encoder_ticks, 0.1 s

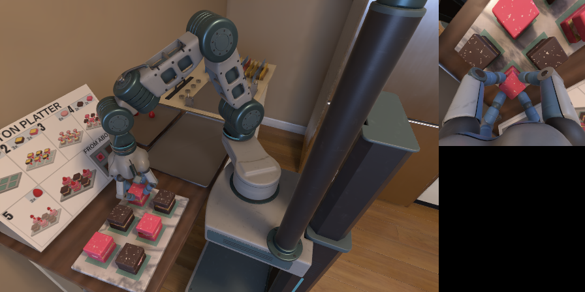R joints 52 -104 18 109 0 53 46, 387 157 72, 0 -1 -100, 99 11 -1, 42, tips 0 -29 157, 31 0 157, 0 32 157, -31 0 157. Torso joints 578. Base. Camera 19 500 645, 24 -72 -66, -93 -36 5
2635,869,2252,3290,2049,2654,2566,42,0,-29,157,31,0,157,0,32,157,-31,0,157,578,0,0,2048

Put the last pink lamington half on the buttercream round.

2638,866,2251,3297,2052,2643,2564,46,0,-32,157,34,0,157,0,35,157,-34,0,157,578,0,0,2048
